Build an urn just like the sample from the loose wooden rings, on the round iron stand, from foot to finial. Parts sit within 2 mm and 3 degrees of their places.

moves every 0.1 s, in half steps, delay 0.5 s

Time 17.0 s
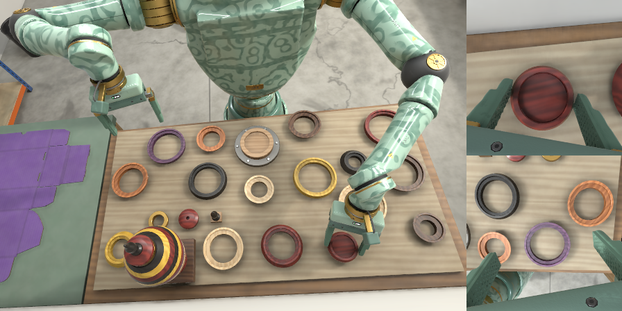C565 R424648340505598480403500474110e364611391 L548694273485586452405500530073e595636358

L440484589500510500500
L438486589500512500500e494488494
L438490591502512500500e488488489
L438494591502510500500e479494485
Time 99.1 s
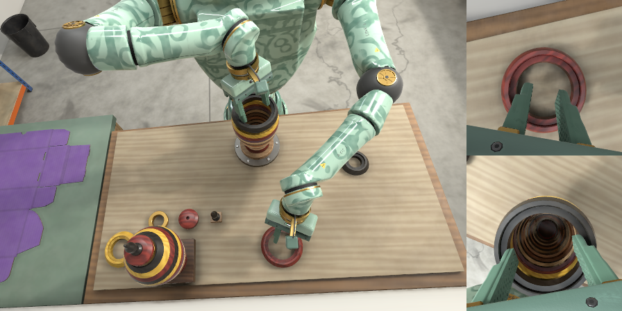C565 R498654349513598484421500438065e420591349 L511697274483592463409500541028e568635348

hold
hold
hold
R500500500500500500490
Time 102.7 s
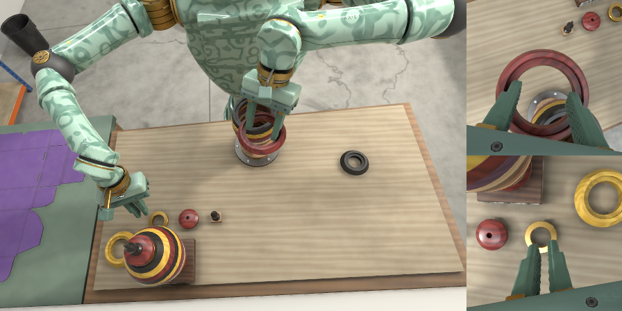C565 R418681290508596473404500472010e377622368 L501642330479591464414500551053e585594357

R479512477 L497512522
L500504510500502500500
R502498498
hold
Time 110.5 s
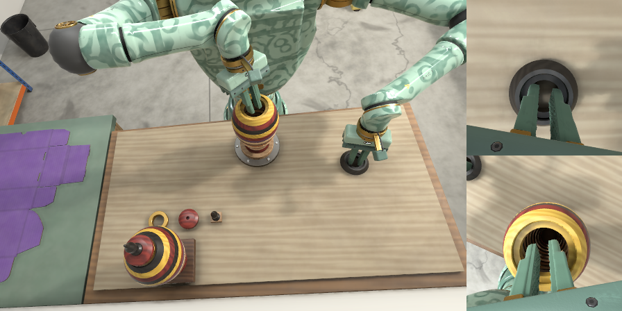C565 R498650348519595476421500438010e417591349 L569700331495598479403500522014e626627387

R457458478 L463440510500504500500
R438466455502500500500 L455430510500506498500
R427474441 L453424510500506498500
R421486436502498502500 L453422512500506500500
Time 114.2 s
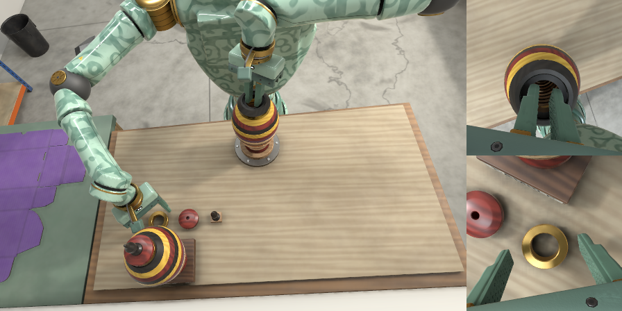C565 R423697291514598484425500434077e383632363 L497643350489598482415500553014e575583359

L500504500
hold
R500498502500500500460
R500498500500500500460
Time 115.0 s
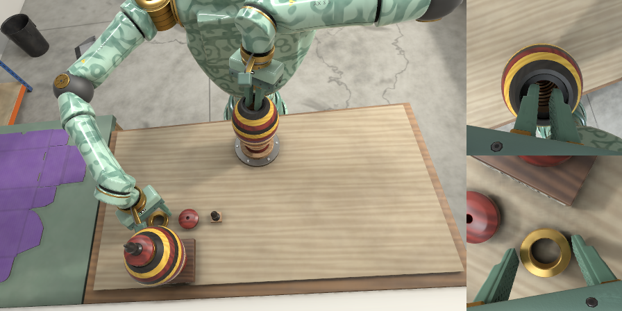C565 R424700291514598484425500434057e384634362 L497646350489598482415500553014e575585358

R500498502
hold
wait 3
L500500502500500500493
L500500502500500500493
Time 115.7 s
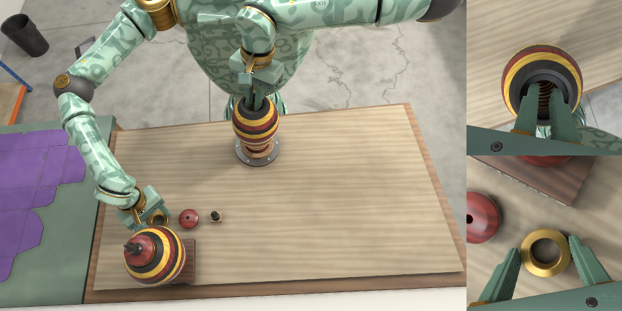C565 R424700291514598485425500434057e384634362 L497646350489598483415500553014e575585358

L502500502498500500495
hold
L500498500500500500500
hold
R504488502 L500492502
R508468506 L504478506
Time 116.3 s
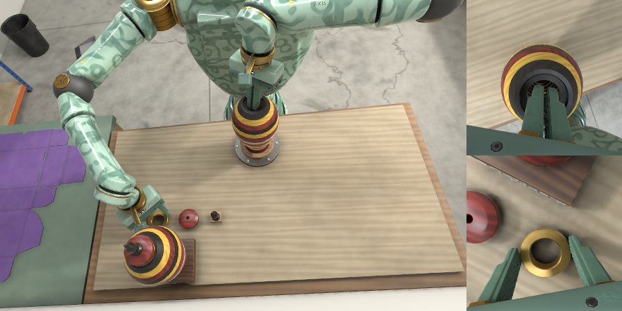C565 R424700291514598485425500434057e384634362 L497646350489598483415500553004e575585358

R517444515 L516468507
R529422523 L536468504500498500500e537492516
R539412530 L558478501502494500500e555504517
R544410534 L574490495502492500500e569508523
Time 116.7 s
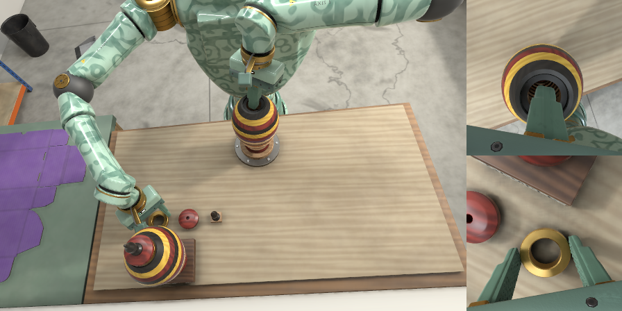C565 R424700291514598485425500434057e384634362 L497646350489598482415500553000e575585358

R546412538500502500500 L580498494502490498500
R548414540 L582502496502488498500
R552418542 L584504496502486498500
R556420543502502500500 L584506496502486498500
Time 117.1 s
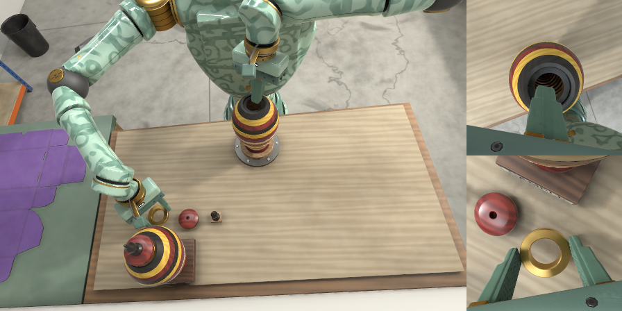C565 R427690293514598484425500434057e382630363 L501641351489598482415500552000e579583360

R560424545 L582508494504486498500
R562430549 L582510494504486498500
R564434551500502500500 L582512496502486498500
R568438553 L582514496502486496500
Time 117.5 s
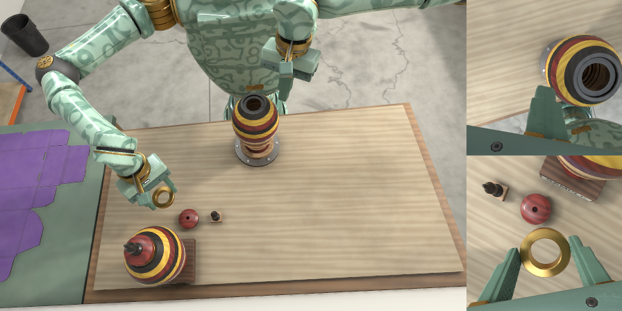C565 R437671301514598484424500435057e381621363 L517640349490598483411499546000e595585366

R571442557 L580518494502486496500
R573448557 L580522492502486498500
R575456560502502500500 L576526494502488498500
R579464562 L570530493502490498500
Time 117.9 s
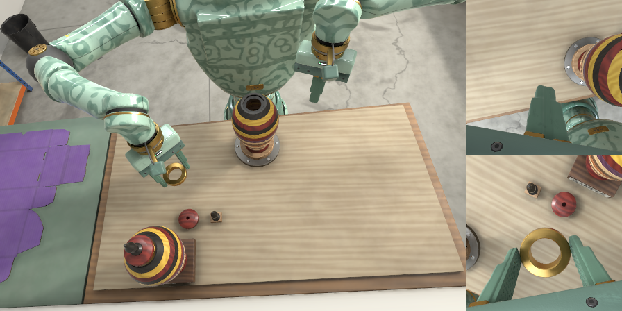C565 R449656310514598484423500436057e384612361 L535642348493598484407499536000e609590375

R579472564500502500500 L556530493502494498500
R579480564 L538528494502496498500
R579490564 L522520497500496498500
R579498562
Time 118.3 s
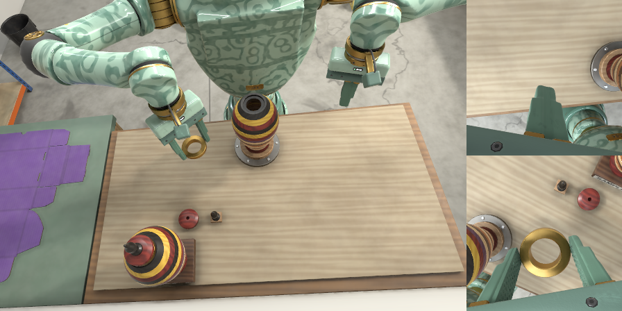C565 R464643322513598483423500437057e391601358 L553646346495599485404500527000e621597385

R571504555
R556508545
R537508530500502498500
R515502513
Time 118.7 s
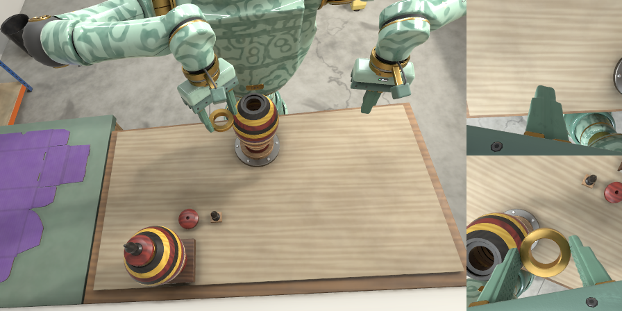C565 R481637335513598483422499438057e404590355 L565652345497599487402500522000e626604392

hold
hold
L500500500
R500504502
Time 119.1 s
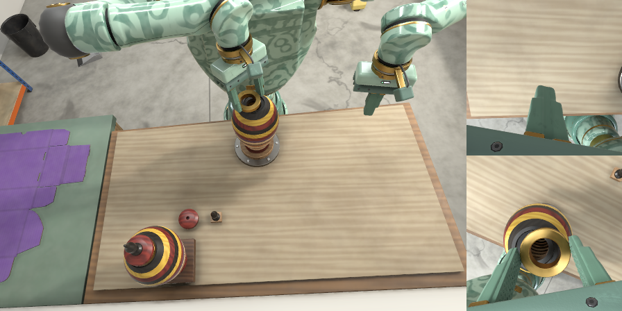C565 R497638347512598483422499438057e418584353 L566653345497599486402500520000e627605393

R500510502
R500514502
R500510500
R500508500
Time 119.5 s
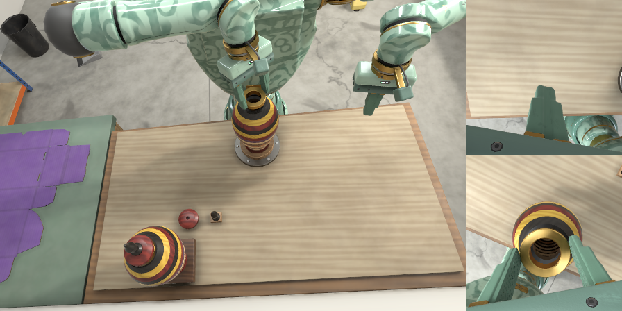C565 R499639348513598483421500439057e419584353 L566653344497599486402500521000e627605393

R500506502
R500506502
R500506502
hold
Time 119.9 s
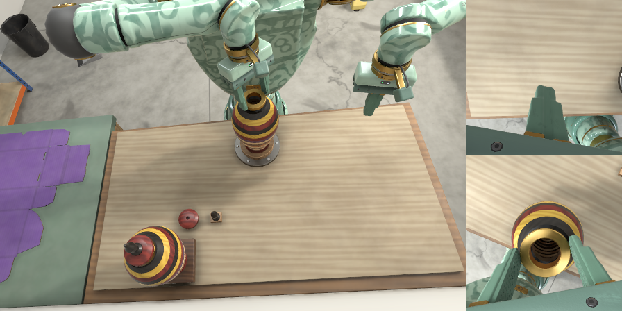C565 R499641348513598483421500439057e420585352 L566653344497599486402500521000e627605393

hold
R498502500500500502520
hold
hold
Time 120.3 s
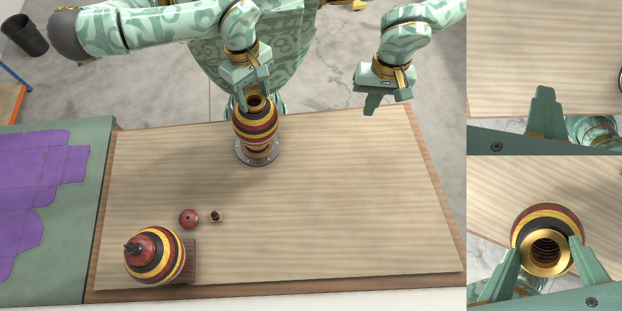C565 R499643348513598483421500439057e420586351 L566653344497599486402500521000e627605393

hold
R500496502
R498480502
R492464496
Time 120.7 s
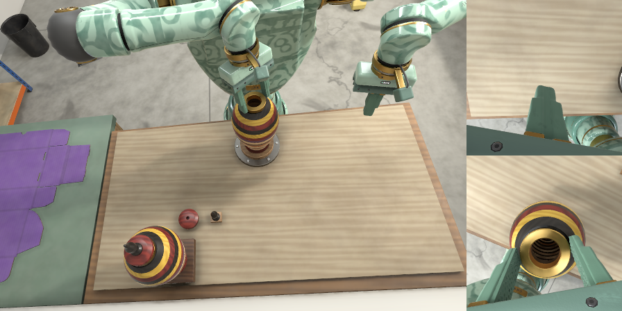C565 R499643348513598484421500439074e420586351 L566653344497599486402500521000e627605393

R480466467500502498500
R467478436498504498500
R456492416496506498500
R448500413494506498500
R442510417494508498500
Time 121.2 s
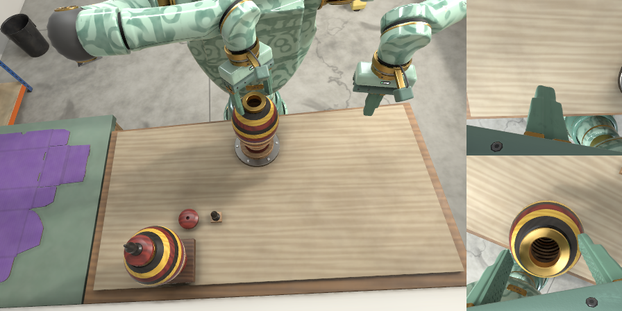C565 R498642348512598483421500439077e420585352 L566653344497599486402500521000e627605393

R436520421494508498500
R433532427494510498500
R431540435492510496500
R431550443492510496500
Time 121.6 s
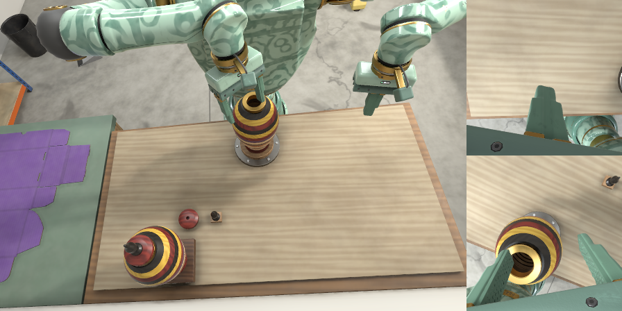C565 R492637336513597482420500441077e413586353 L566653344497599486402500521000e627605393

R432556449492510498500
R434564455492510498500
R438570459492510496500
R442576463494510496500
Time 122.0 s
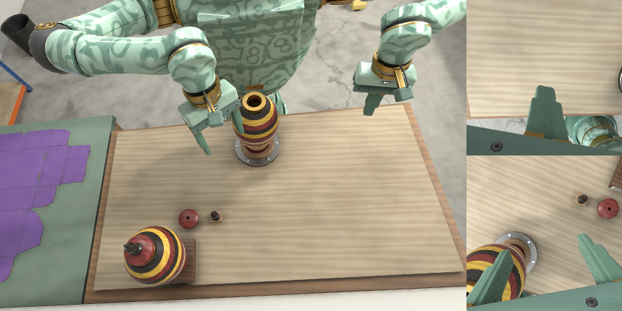C565 R478641319514596478416500446077e403595353 L566653344497599486402500521000e627605393

R445580467494510498500
R451584472492510498500
R457588474492508496500
R463590474494508496500
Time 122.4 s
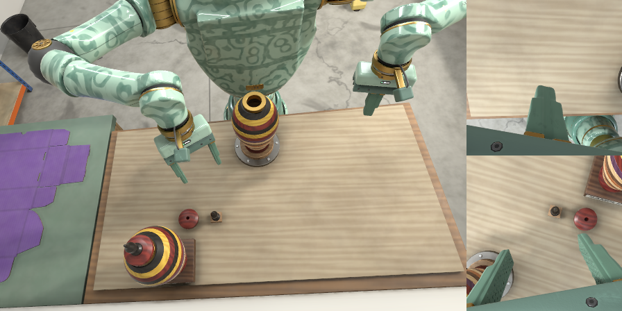C565 R464653307515595472412499452077e392607356 L566653344497599486402500521000e627605393

R473588477496506498500
R485576481496504498500
R493556488
R498530494498502500500
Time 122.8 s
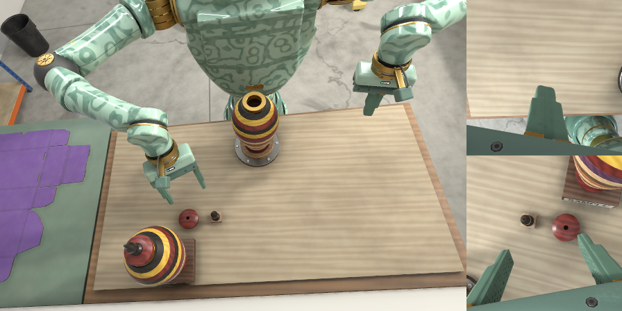C565 R452671300515593466409499459077e385618360 L566653344497599486402500521000e627605393

hold
hold
hold
R500510496
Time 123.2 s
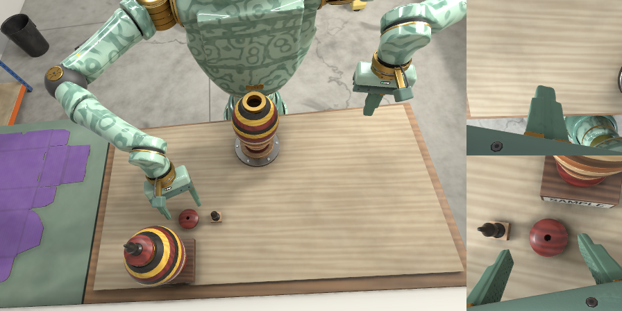C565 R445690295515592463407500462077e383629362 L566653344497599486402500521000e627605393

R502522490
R505526488
R506524490
R502516494
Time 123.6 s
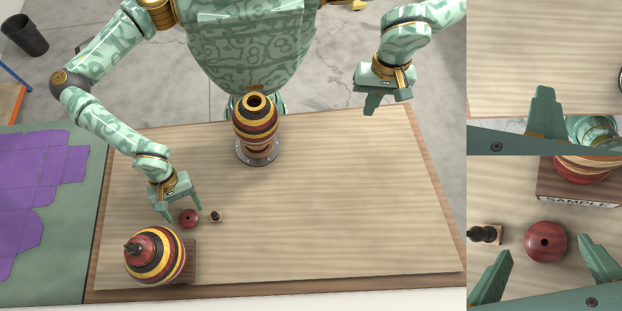C565 R445694294515591462407500463077e384631362 L566653344497599486402500521000e627605393

R500508498
hold
R502500500
R502500500500500500486
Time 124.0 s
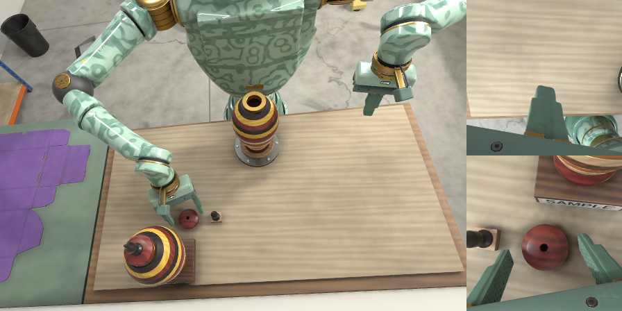C565 R446698292515591462407500463077e385633361 L566653344497599486402500521000e627605393

hold
hold
R500498502
R500498502500500500460
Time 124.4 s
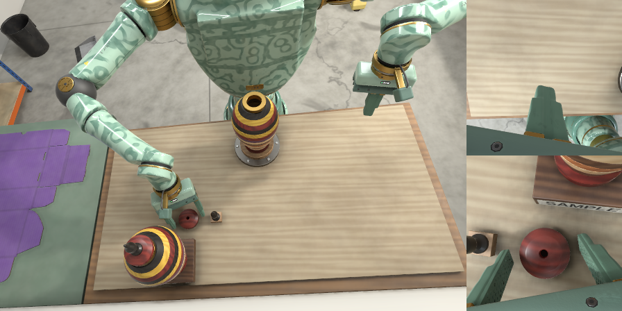C565 R446700291515591462407500463077e386634360 L566653344497599486402500521000e627605393

R500498502500500500460
R500498500500500500490
R500498500500500500490
R500498500500500500490
